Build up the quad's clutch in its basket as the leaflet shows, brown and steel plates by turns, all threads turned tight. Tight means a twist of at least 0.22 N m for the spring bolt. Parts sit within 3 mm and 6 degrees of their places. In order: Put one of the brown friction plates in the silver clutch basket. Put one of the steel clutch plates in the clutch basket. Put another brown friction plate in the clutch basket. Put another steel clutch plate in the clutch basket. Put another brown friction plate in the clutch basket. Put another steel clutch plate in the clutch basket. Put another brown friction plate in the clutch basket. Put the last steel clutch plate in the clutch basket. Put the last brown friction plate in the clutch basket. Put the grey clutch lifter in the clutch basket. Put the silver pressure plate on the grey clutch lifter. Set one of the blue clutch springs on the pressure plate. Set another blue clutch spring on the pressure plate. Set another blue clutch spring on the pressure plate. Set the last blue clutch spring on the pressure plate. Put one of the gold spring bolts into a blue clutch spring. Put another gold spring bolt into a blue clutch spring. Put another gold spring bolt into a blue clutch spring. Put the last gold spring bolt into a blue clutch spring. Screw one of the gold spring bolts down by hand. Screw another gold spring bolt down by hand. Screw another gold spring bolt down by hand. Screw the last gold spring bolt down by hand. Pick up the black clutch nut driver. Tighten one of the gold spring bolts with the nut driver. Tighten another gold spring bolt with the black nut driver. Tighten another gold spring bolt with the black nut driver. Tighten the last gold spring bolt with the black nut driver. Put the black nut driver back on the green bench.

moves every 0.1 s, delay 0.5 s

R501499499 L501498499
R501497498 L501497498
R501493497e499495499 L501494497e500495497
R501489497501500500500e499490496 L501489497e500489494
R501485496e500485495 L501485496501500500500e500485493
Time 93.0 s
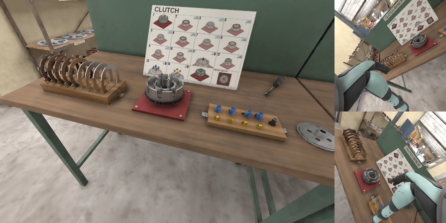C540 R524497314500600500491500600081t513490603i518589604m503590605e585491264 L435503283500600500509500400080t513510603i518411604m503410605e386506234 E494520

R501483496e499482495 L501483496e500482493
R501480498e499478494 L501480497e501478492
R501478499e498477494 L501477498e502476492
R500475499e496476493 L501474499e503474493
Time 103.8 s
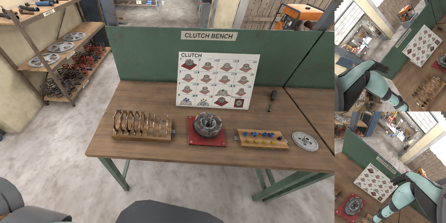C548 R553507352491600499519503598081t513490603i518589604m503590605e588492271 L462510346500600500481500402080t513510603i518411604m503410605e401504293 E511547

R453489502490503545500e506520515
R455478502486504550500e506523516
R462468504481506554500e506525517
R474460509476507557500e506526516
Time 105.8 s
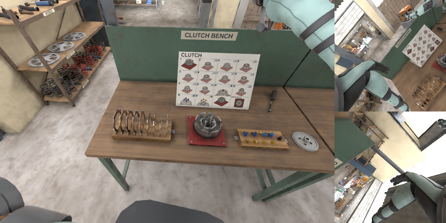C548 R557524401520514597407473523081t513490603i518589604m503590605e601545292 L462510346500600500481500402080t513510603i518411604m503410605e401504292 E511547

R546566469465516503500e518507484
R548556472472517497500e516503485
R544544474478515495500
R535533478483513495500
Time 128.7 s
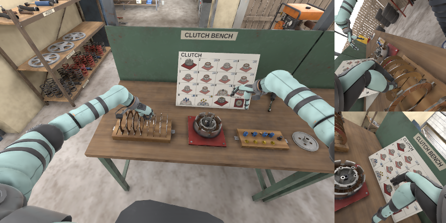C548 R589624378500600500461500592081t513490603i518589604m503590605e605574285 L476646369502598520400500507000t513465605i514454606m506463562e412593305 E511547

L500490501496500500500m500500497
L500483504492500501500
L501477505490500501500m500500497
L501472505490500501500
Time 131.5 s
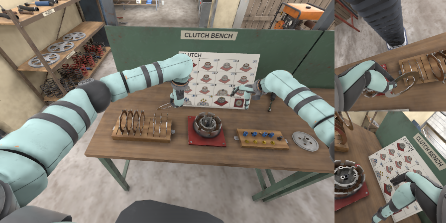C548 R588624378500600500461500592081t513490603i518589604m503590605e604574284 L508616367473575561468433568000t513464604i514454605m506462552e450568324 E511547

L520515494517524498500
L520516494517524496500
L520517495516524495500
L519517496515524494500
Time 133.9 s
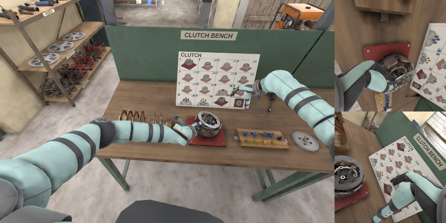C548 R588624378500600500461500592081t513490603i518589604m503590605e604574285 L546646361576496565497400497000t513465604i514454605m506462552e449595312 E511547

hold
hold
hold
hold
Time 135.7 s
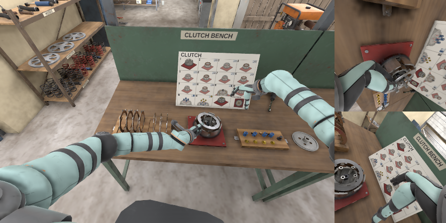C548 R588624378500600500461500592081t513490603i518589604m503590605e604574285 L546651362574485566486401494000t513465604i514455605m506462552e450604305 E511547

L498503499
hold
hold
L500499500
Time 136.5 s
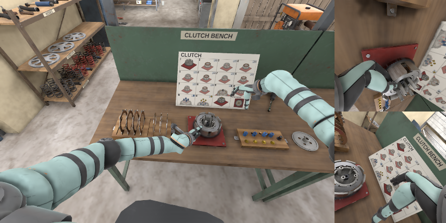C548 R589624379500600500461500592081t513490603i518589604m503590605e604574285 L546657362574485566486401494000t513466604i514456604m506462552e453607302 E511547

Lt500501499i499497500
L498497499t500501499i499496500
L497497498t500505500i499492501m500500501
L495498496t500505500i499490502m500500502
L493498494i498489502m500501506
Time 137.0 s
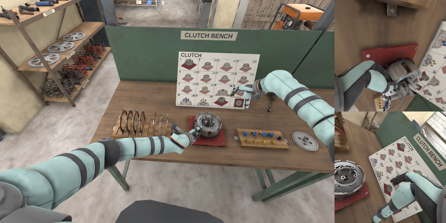C548 R589624379500600500461500592081t513490603i518589604m503590605e604574285 L546657362574486566486401494000t513468605i514457604m506462552e453607302 E511547

L491497493t500501500i498489502m500503506
L489495491i499491501m499501506
L485486489499499499500m499499503
L480478489496497497500t500503500i500499500m500499503
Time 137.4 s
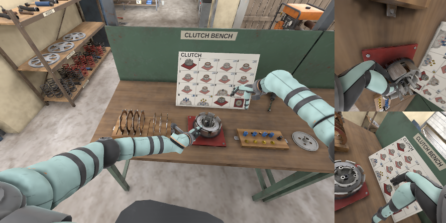C548 R588624378500600500461500592081t513490603i518589604m503590605e604574285 L545656361574485566486401494000t513470604i514456603m506462552e452607302 E511547

L474477490491493495500i500502500m500500502
L469478492486489492500
L465479494482486490500m500500501
L462479496479483489500
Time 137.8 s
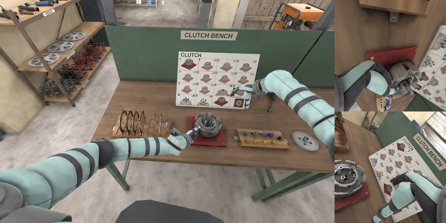C548 R588624378500600500461500592081t513490603i518589604m503590605e604574285 L542655359574485566486401494007t513473605i512444606m506464559e447607302 E511547

L461480497478482488500i500501500
L462480497479483488500
L462480497479483489500
L462480497478482489500
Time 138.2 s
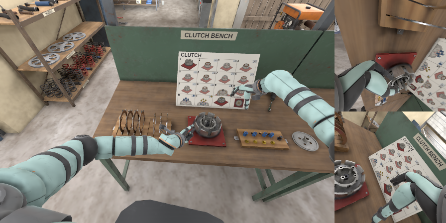C548 R588624378500600500461500592081t513490603i518589604m503590605e604574285 L531647355566490575479402505010t513476605i513443606m505464562e432605303 E511547

L461480498478482488500
L460480499479483488500
L459484501478483489500
L458488503478482489500
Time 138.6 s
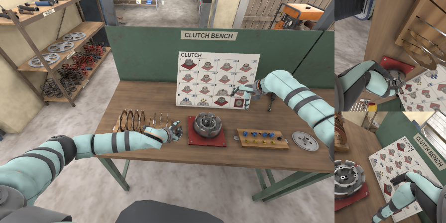C548 R588624378500600500461500592081t513490603i518589604m503590605e605574285 L513639354544508589459413528010t513476604i513444606m505463562e418602301 E511547

L456493507478482489500e473478491
L454498510478483489500
L453500511478483489500
L453501512479483489500
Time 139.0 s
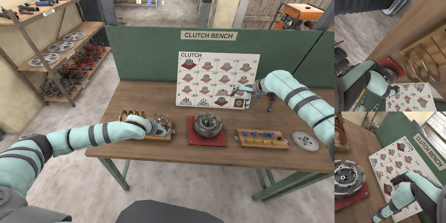C548 R589624378500600500461500592081t513490603i518589604m503590605e605574285 L496632353524532592437434540009t513476604i513445606m505463562e404595298 E511547

L453502512479483489500
L453502512479483489500
L456502512480483490500
L461504511482485491500
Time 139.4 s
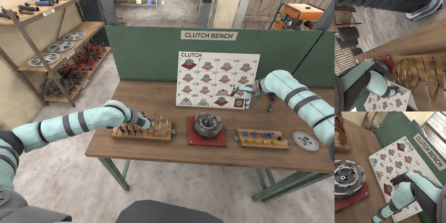C548 R589624378500600500461500592081t513490603i518589604m503590605e605574285 L476630356508560580417460538009t513476604i513445606m505463562e392584295 E511547

L472510510486490493500
L483514509491494496500
L493510505496496498500
L499504501
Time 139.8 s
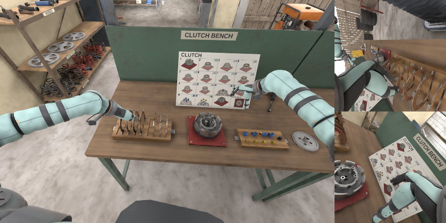C548 R589624378500600500461500592081t513490603i518589604m503590605e605574285 L455632361502582558404486524009t513476604i513445606m505463562e385575291 E511547

L501500499
L501499499
hold
hold
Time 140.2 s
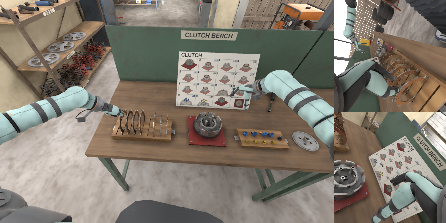C548 R589623378500600500461500592081t513490603i518589604m503590605e605574285 L441637366503592539400500509009t513476604i513445606m505463562e385576291 E511547

hold
hold
hold
L501499499
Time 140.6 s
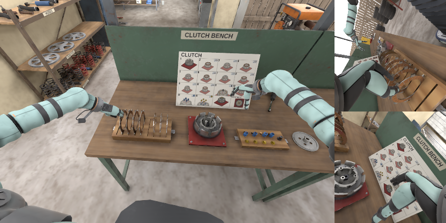C548 R589623378500600500461500592081t513490603i518589604m503590605e605574285 L441639366503592538400501507009t513476604i513445606m505463562e386577291 E511547

hold
L501498499
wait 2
L501504501
L501510504
L501511505
L501509504
L501505501
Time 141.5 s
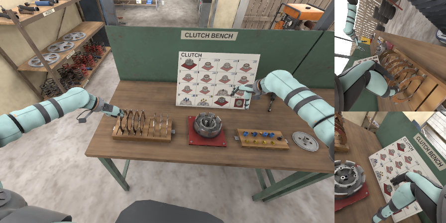C548 R589624378500600500461500592081t513490603i518589604m503590605e605574285 L441639366503592538400501507009t513476604i513445606m505463562e386578291 E511547

Lt500497500i500505500
Lt500495500i501507500
Li501507500
Lt500495500i501507500
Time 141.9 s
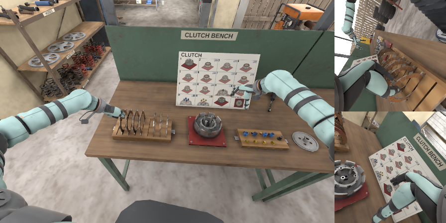C548 R589624378500600500461500592081t513490603i518589604m503590605e605574285 L441644369503592538400501507009t513476604i513445606m505463562e388581292 E511547

Lt500495500i501507499
Li501506499
L501497500499500501500t500495500
L501492503494500501500t500498499
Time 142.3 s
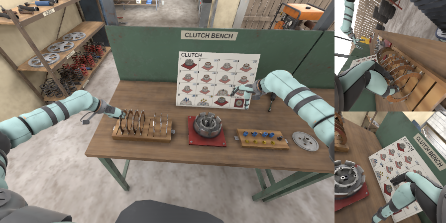C548 R589623378500600500461500592081t513490603i518589604m503590605e605574285 L441645369503592538400501507004t513473605i513449606m505463562e389582293 E511547

L501486507489500501500t501494498i501507498m500500499
L501482509485500501500t501491496i502511495m500500497
L501479510484500501500t501490496i502512495
L502475509484500501500t501488496m500500497
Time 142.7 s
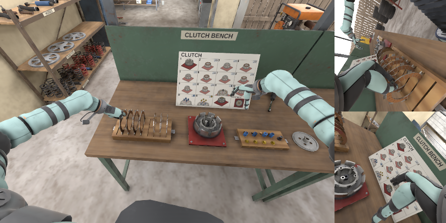C548 R589624378500600500461500592081t513490603i518589604m503590605e605574285 L441645369503593538400500507000t513469605i514456606m505463562e389582293 E511547

L502470507485500501500m500500497
L501462505490500501500
L500455502494500501500m500500497
L501451500497501501500
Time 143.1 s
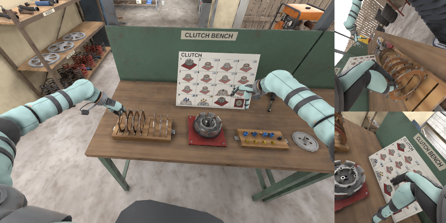C548 R589624378500600500461500592081t513490603i518589604m503590605e605574285 L441639372502598520400500507000t513468604i515457605m505463560e394578299 E511547

L503451498499502501500
L507459497501504503500i500511496m500500498
L512471497501507505500
L519485497501511507500
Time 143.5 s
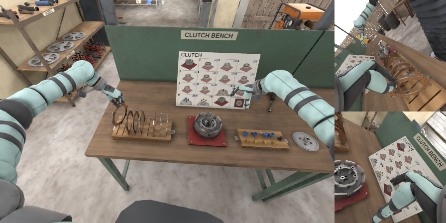C548 R588624378500600500461500592081t513490603i518589604m503590605e605574284 L442625375500600502400500507000t512467604i516457605m505463557e401571308 E511547

L524495496502514509500t503490496i502512495m500499498
L527499495503516510500e521493514
L529500494504518510500
L533501493505520512500
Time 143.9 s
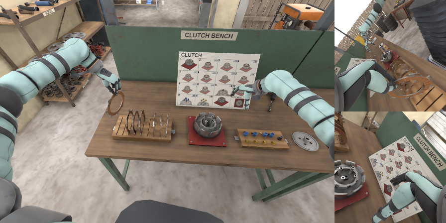C548 R589623378500600500461500592081t513490603i518589604m503590605e605574285 L444606375497600501401497512000t512467604i514457606m505463555e400562310 E511547

L537502491507522513500
L539504491509524513500
L539505491510525513500
L539506491511525512500
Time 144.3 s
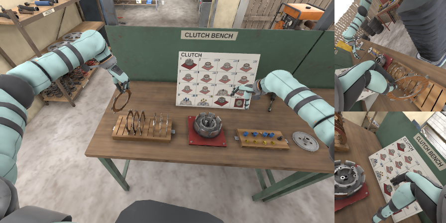C548 R589624378500600500461500592081t513490603i518589604m503590605e605574284 L454605373484598507407483533000t512468604i514457605m505462553e407558315 E511547

L539508491512525510500
L538509491514525509500
L537510490515525508500
L537511490515525506500
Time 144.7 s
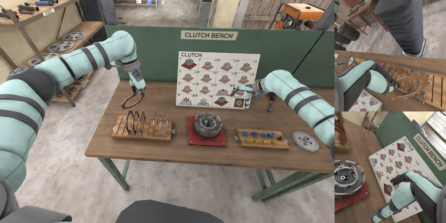C548 R589623378500600500461500592081t513490603i518589604m503590605e605574284 L470606371471592526430461559000t512468604i514458605m505462552e418557321 E511547

L537512491515525505500t504489496i502510496
L536513492516525503500
L535515492517525501500
L535516492517525500500
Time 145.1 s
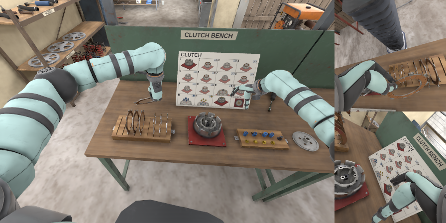C548 R588624378500600500461500592081t513490603i518589604m503590605e605574284 L487610369473579555464439570000t512468604i514458605m505462552e430559324 E511547

L534517492516525498500
L534518493516525496500
L534519494516525495500
L532519495515524494500
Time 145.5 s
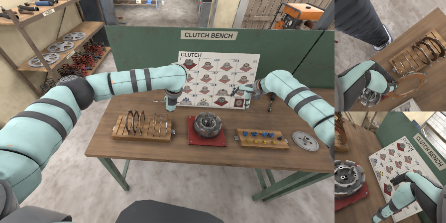C548 R588624378500600500461500592081t513490603i518589604m503590605e605574285 L504616366494561579494421561000t513468604i515457605m505462552e439565324 E511547

L529519495514523494500
L526518495512521493500
L523517496509518493500
L520516498508516493500
